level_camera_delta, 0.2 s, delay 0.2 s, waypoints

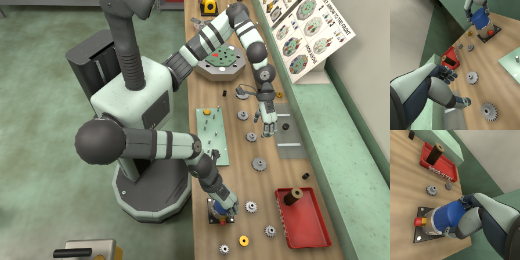R 122 748 222, 1 100 0, 80 -1 -60, 51, tips 7 8 104, 20 71 105, 3 72 105, -11 66 102. L 268 695 485, -1 100 0, -32 0 95, 56, tips 12 -5 104, 17 -73 105, 3 -74 105, -10 -74 102. Base. Camera 845, 3 83 56, 100 -4 0

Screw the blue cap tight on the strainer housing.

R501500501500503500503t501498500i501501500m501501500r500502500 L500500500500501500501t500500500i500500500m500500500r500500500 B500500500
